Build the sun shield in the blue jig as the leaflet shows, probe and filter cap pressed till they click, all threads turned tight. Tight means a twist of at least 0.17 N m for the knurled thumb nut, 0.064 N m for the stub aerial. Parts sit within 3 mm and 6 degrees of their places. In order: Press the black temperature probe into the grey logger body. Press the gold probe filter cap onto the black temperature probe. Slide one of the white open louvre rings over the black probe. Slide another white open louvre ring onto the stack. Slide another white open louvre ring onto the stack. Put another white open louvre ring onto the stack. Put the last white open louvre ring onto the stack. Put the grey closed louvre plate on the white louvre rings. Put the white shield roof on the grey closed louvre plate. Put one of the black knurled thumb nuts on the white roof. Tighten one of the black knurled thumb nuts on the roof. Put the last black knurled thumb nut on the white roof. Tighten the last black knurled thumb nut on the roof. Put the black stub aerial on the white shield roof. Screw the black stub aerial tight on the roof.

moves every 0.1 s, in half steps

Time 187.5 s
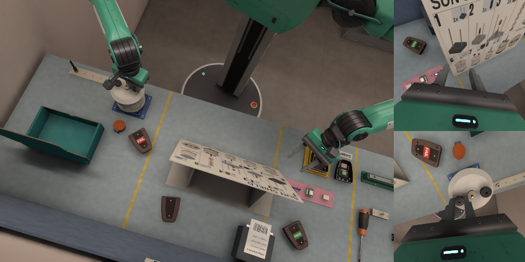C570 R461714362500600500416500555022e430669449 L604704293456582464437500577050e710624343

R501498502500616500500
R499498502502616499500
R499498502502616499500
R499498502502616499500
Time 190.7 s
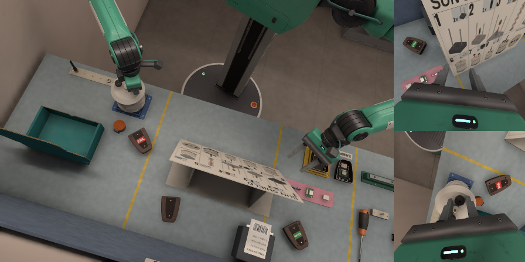C570 R462714362500600500535500406031e426658448 L604704293456582464437500577050e710624343

R499498502498384501500
R501498502498384501500
R501500502500400500469
R501498502500478500500e498490494
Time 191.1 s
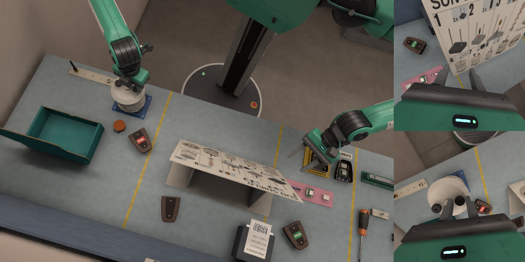C570 R462714362500600500591500459023e426656447 L604704293456582464437500577050e710624343

R499498502500560500500
R499498502500606500500
R499498502502616499500
R501498502502616499500
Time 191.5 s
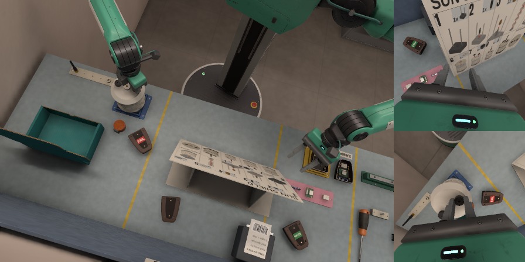C570 R462714362500600500562500421022e426657447 L604704293456582464437500577050e710624343

R499498502500616500500
R499498504500616500500
R499498504500616500500
R499498504502616499500
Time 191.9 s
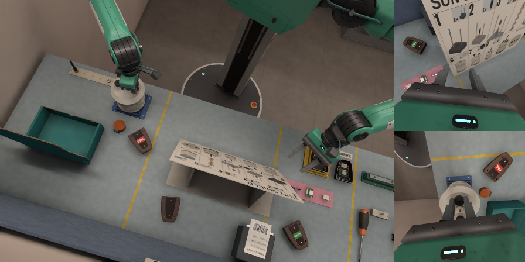C570 R462714362500600500483500401022e427660448 L604704293456582464437500577050e710624343

R501498502502616499500
R501498502502616499500
R501498502502616499500
R499498502502616499500
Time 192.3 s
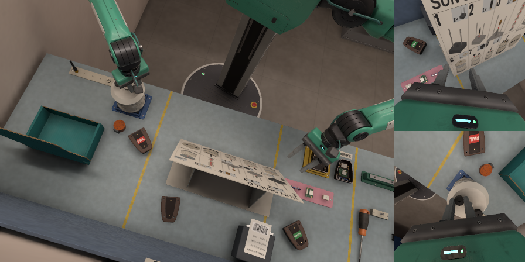C570 R462714362500600499411500455022e428664449 L604704293456582464437500577050e710624343

R499498502502616499500
R499498502502616499500
R501498504502616499500
R501498502502616499500
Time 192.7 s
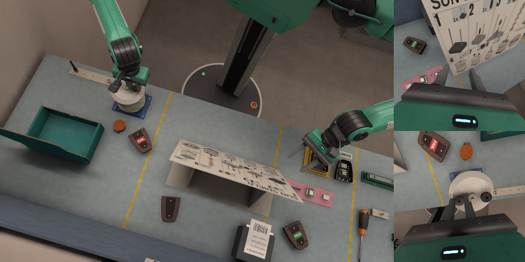C570 R462714362500600500407500536022e429668449 L604704293456582464437500577050e710625343

R501498502502616499500
R499498502502616499500
R499498504500616500500
R499498502500616500500
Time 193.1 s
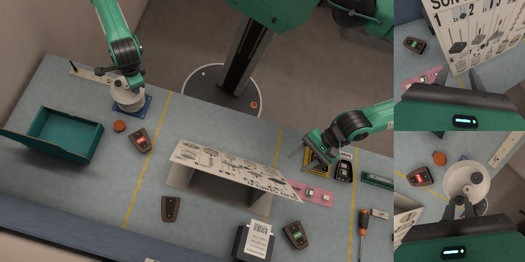C570 R462714362500600500464500593022e432673449 L604704293456582464437500577050e710625343

R499498502502616499500
R499498502502616499500e510520497
R499498502502608499500
R501498502502570499500
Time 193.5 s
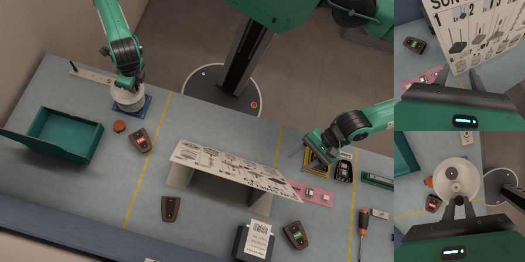C570 R461714362500600500543500590022e434677449 L604704293456582464437500577050e710625343

R501498502500528500500
hold
R499498504
R499498504500492500510
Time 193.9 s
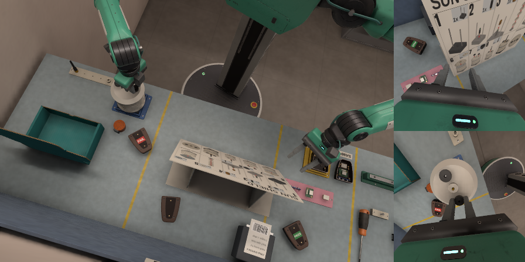C570 R462714362500600500554500584022e434678449 L604704293456582464437500577050e710625343

R499498502500454500509
R501498502498412501500
R501498502498390501500
R501500504498386501500
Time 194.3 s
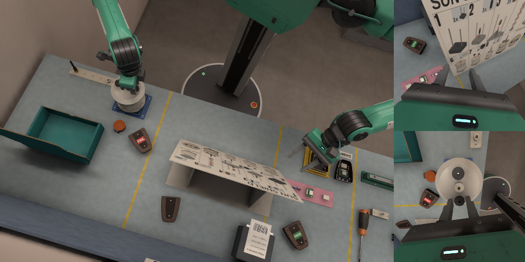C570 R462714362500600500505500600031e432675449 L604704293456582464437500577050e710625343

R501498502498386501500
R499498502498386501500
R499498502498386501500
R501500504498386501500
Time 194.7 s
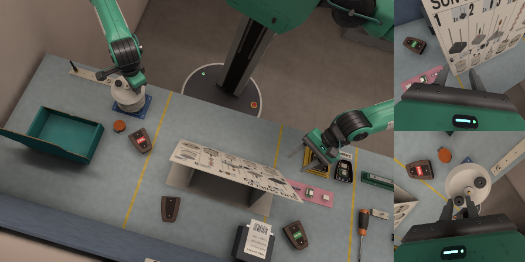C570 R461714362500600500431500572031e430670449 L604704293456582464437500577050e710625343

R501498504498386499500
R501498502498386499500
R499498502498386501500
R501498502498386501500
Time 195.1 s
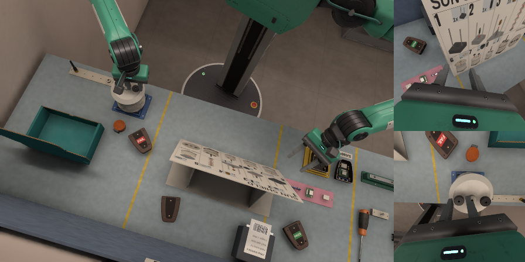C570 R461714362500600500400500498031e429666449 L604704293456582464437500577050e710625343

R501498502498386501500
R501498502498386501500
R501498502498386501500
R501500504500400500469
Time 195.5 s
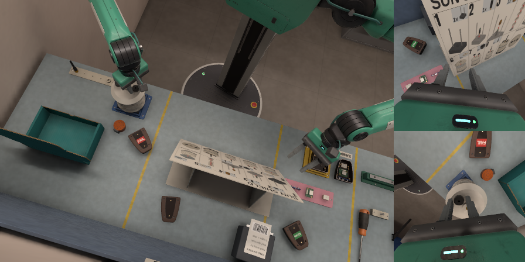C570 R462714362500600500433500426031e427662448 L604704293456582464437500577050e710625343

R499498502500476500500
R499498502500560500500
R499498502502606499500
R499498502502614499500
